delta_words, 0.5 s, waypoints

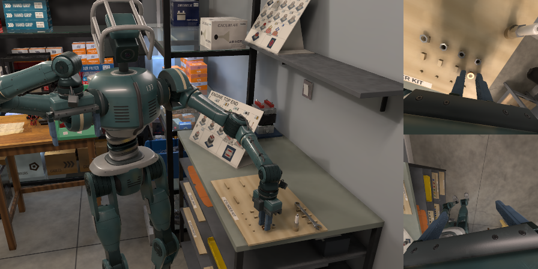R -354 424 960, 0 100 0, -82 0 -57, 110. L 236 812 1075, -1 100 -1, 45 0 -89, 24. Base. Camera 842, 0 40 92, 100 -1 0

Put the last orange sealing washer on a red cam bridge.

R right 0 L down 4 cw 1 close 15 B500500500
